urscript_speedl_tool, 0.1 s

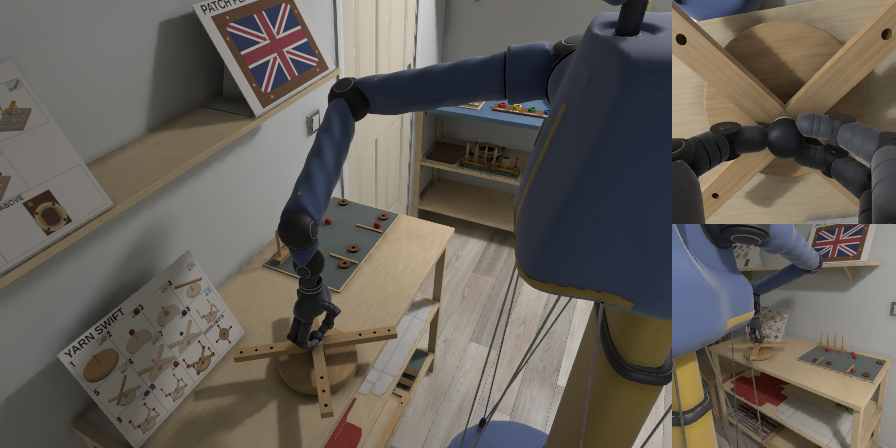R -96 1014 909, 0 100 0, -66 0 -75, 21, tips 0 -24 158, 15 20 159, -15 20 159. Base. Camera 1112, -2 58 82, 100 4 0

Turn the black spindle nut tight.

speedl(in_tool([0.000, 0.000, 0.000, 0.03, 0.00, 0.66]), a=5)
rq_move(245)
set_thumb([0.000, 0.000, 0.000])
set_index([0.000, 0.000, 0.000])
set_middle([0.000, 0.000, 0.000])
set_base([0.000, 0.000, 0.00])
